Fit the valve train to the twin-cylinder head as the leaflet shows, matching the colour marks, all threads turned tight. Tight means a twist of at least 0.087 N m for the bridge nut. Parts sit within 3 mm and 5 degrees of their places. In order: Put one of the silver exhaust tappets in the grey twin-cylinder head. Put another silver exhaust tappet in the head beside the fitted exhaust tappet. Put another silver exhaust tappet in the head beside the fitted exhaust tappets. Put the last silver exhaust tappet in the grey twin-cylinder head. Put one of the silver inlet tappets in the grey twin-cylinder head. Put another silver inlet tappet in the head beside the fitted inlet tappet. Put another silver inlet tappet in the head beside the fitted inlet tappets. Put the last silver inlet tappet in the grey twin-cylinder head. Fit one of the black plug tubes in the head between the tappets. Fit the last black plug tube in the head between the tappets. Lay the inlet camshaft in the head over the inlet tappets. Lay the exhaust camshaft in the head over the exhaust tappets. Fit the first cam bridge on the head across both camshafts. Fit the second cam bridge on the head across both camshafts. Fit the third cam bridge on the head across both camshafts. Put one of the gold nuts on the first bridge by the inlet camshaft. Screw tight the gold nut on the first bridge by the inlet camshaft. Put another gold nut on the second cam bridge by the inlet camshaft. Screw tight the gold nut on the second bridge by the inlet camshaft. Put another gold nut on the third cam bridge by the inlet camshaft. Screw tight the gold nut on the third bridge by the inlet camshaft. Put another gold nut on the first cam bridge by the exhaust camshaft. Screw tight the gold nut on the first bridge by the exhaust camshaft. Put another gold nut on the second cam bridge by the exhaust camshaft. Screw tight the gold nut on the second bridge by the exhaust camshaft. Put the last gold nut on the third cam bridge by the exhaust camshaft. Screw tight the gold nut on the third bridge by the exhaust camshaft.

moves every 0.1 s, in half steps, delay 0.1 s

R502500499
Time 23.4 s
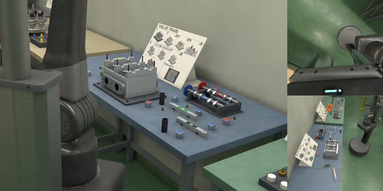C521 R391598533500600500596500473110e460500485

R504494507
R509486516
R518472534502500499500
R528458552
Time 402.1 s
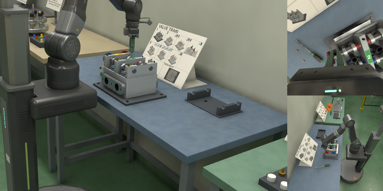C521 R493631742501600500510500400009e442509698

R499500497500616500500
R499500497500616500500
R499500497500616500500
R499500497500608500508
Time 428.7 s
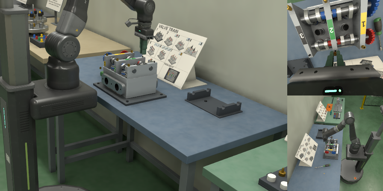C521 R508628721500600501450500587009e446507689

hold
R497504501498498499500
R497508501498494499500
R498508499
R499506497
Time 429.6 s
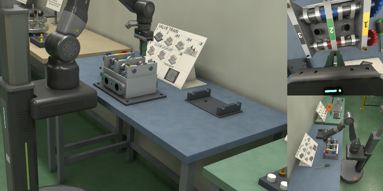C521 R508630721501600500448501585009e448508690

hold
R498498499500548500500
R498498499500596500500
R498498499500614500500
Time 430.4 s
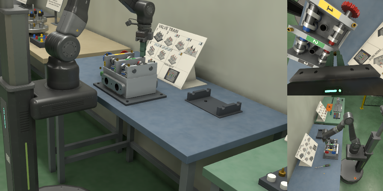C521 R508631721500600499553500585009e448508690

R498498499500616500500
R498498499500616500500
R498498499500616500500
R498498499500616500500
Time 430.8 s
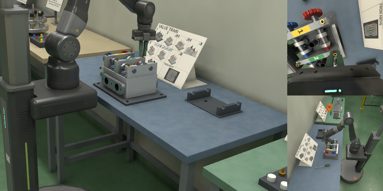C521 R508631721500600500599500514009e448508690

R498498499500616500500
R498498499500616500500
R498498499500616500500
R498498499500616500500
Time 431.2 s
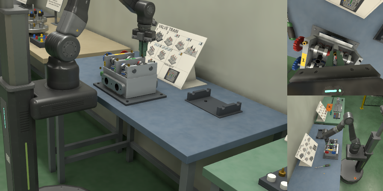C521 R507631721499600500582500442009e448508690

R498498499500616500500
R498498499500616500500
R498498499500616500500
R498498499500616500500
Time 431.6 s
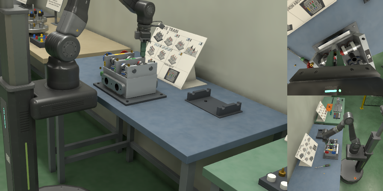C521 R507631721500600500508500400009e448508690

R500498500500616500500
R500498500500618500500
R500498500500618500500
R500498500500616500500
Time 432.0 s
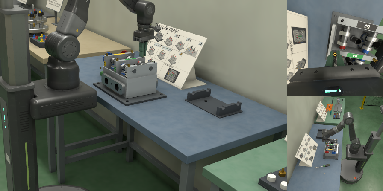C521 R507631721500600500422500438009e448508690

R498498499501608498508
R498498499501570498500
R498498499500528500500
hold
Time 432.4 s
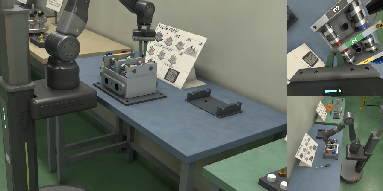C521 R508631721500600501400500495009e448508690

hold
hold
R498500499
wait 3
R498498499500454500500
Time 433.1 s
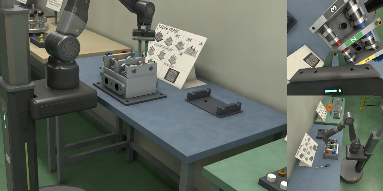C521 R508631721500600500400500497017e448508690

R498498499500408500500
R498500499500392500500
R498500499500390500500
R498498499500388500500
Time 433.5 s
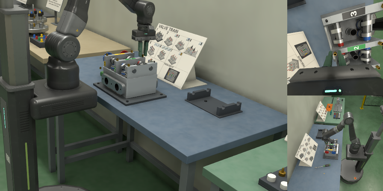C521 R507631721500600500421500438017e448508690

R498498499502388501500
R498498499502390501500
R499500497500390500500
R498500499500388500500
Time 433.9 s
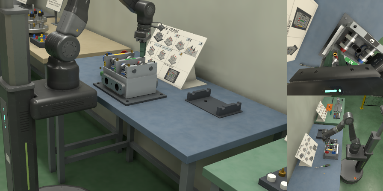C521 R507631721499600501483501402017e448508690

R498500499500388500500
R498498499500390500500
R498498499500390500500
R498498499500388500500
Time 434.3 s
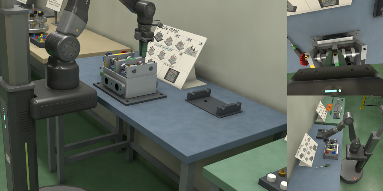C521 R507631721499600500561501421017e448508690

R498498499500388500500
R498500499501390498500
R498500499501390498500
R498498499500390500500
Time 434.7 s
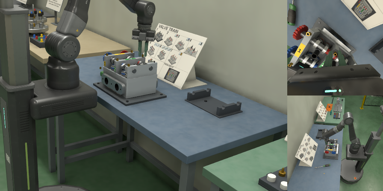C521 R507631721500600500600500492017e448508691

R500498500500388500500
R501500498500388500500
R499500497500390500500
R498498499500390500500
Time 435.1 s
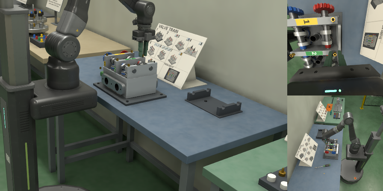C521 R508631721500600499573500568017e448508691

R498498499500388500500
R498498499500388500500
R498500499500392500490
R498500499501408498500
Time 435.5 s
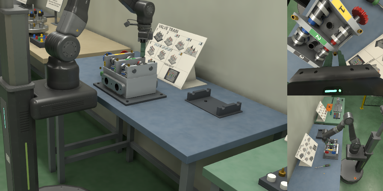C521 R508631721500600499499501600017e448508691

R498498499500430500500
R498498499500460500500
hold
hold
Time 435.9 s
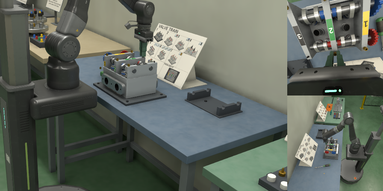C521 R507631721501600499449501586010e448508690

R500500500502500501497
hold
hold
R498500499500548500500
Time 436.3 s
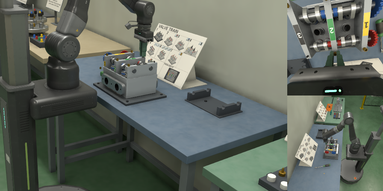C521 R507631721500600500448500585009e448508690

R498500499500598500500
R498500499500616500500
R498500499498616499500
R498500499498616499500
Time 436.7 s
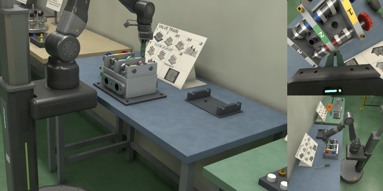C521 R507631721500600500513500599009e448508690

R498500499500616500500
R498500499500616500500
R498500499500616500500
R498500499500616500500
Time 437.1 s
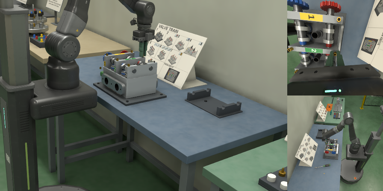C521 R507631721500600499578500563009e448508691

R498500499500616500500
R498500499500616500500
R498500499500616500500
R498500499500616500500
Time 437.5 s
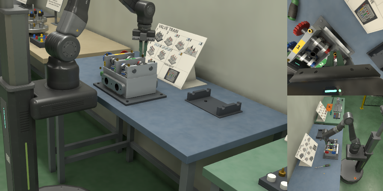C521 R508631721500600500598500482009e448508691

R498500499500616500500
R498500499500616500500
R498500499500616500500
R497500501500616500500
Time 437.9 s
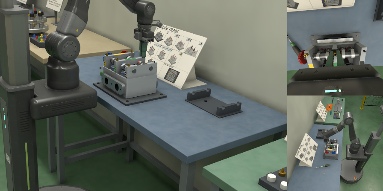C521 R508631721499600500550500413009e448508690

R497500501500616500500
R497500501500616500500
R497500501500616500500
R497500501500616500500
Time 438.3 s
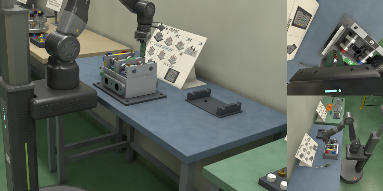C521 R508631721500600500466500406009e448508690

R497500501500616500500
R497500501501616498500
R498500499501610498508
R497500501500572500500
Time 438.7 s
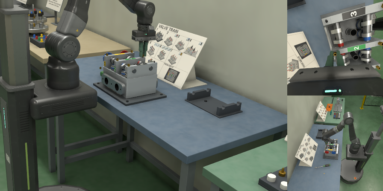C521 R508631721500600500406500466009e448508690

R497498501500528500500
hold
hold
R501500498500500500500
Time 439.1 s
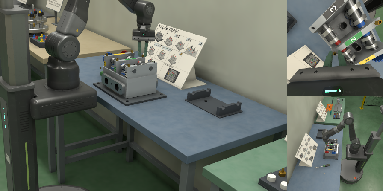C521 R507631721501600500400501497017e448508690

hold
hold
hold
R498498499500454500500
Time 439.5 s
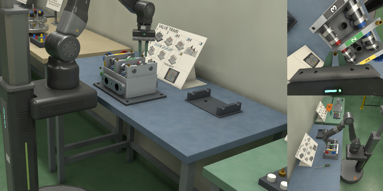C521 R508631721500600500400500498017e448508690

R498498499500408500500
R498500499502390501500
R498500499502390501500
R498498499500390500500
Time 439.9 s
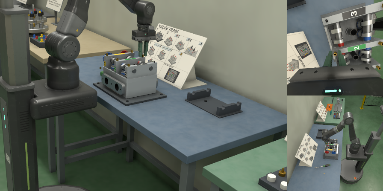C521 R508631721500600501416500446017e448508690

R498498499500388500500
R498498499500388500500
R498500499500388500500
R498500499500390500500
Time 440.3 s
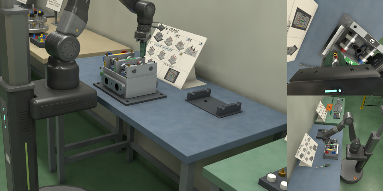C521 R508631721499600500493500400017e448508690

R498500499500390500500
R498498499500388500500
R498498499500388500500
R498498499500390500500
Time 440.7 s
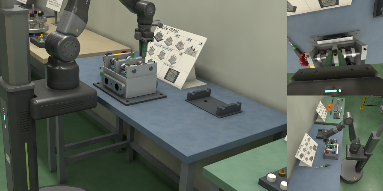C521 R507631721499600500569500428017e449508691

R498498499500390500500
R498500499500388500500
R499500497500388500500
R499500497500390500500
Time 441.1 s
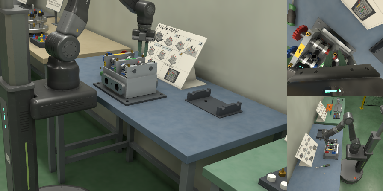C521 R507631721499600499600501492017e448508691

R498498499500390500500
R498498499500390500500
R498498499500390500500
R498498499500388500500
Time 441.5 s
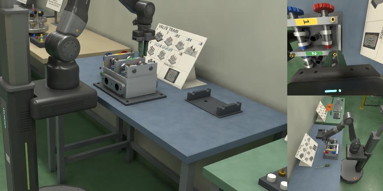C521 R507631721500600499573501568017e448508691

R498500499502388501500
R498500499502390501500
R501498498501392498490
R498498499501406498500
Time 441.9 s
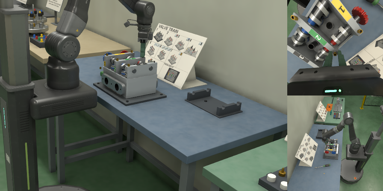C521 R507631721500600499499501600017e448508691

R498500499500428500500
R498500499500460500500
hold
hold
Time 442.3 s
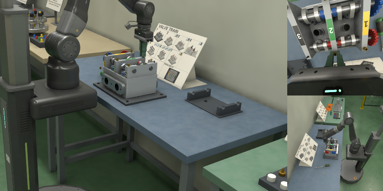C521 R508631721501600500448501586010e448508690

R498500499500500500497
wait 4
R497500501
hold
hold
R497500501500548500500
R497502501500598500500
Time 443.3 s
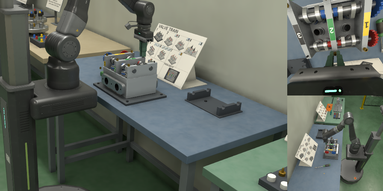C521 R508631721501600500460501591009e448508690

R497502501500616500500
R497500501500616500500
R497500501500618500500
R497502501500618500500
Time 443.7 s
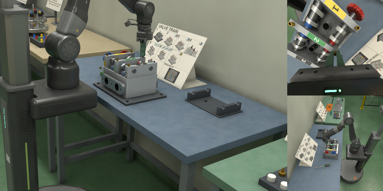C521 R508631721500600499543501590009e448508691

R497502501500618500500
R497502501500618500500
R497500501500618500500
R497500501500618500500
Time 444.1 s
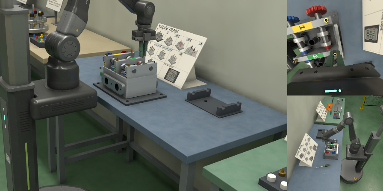C521 R508631721500600499597500525009e448508691

R497500501500618500500
R497500501500616500500
R497500501500616500500
R497502501502618501500
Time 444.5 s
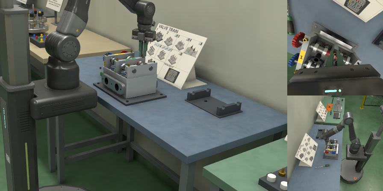C521 R508631721499600499582500443009e449508691

R497502501503618499500
R497502501500618500500
R497500501500618500500
R497500501500618500500
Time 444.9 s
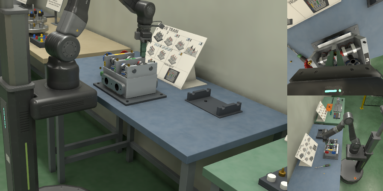C521 R508631721499600500509500400009e448508691

R497500501500618500500
R497500501500618500500
R497500501500616500500
R497500501500616500500
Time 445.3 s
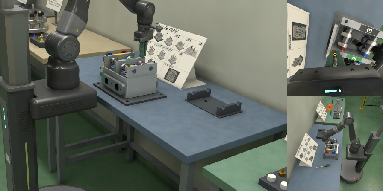C521 R508631721500600500429500429009e448508690

R497500501500618500500
R497500501500610500508
R497500501500570500500
R497500501501528498500
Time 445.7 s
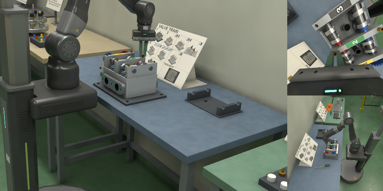C521 R508631721500600500400500491009e448508690

R497500501501508498500
hold
hold
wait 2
R498500499500454500500
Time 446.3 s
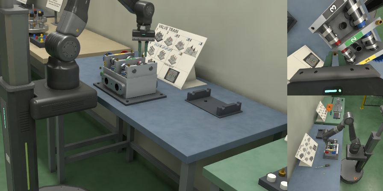C521 R507631721501600501400501498017e448508690

R498500499500408500500
R498500499500390500500
R498498499500388500500
R498498499499388502500
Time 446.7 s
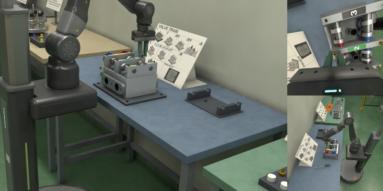C521 R507631721500600501415501447017e448508690

R498498499500390500500
R500500500500390500500
R498498499500388500500
R498498499500388500500
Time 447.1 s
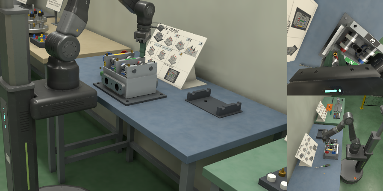C521 R507631721500600500482500402017e448508691

R498498499500390500500
R499500497500390500500
R498500499500388500500
R498500499500388500500
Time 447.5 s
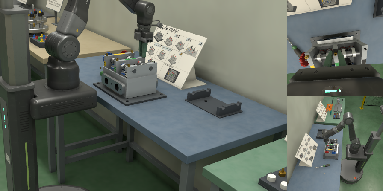C521 R507631721499600500561500421017e449508691

R498498499500390500500
R498498499500390500500
R498498499500388500500
R498500499500388500500
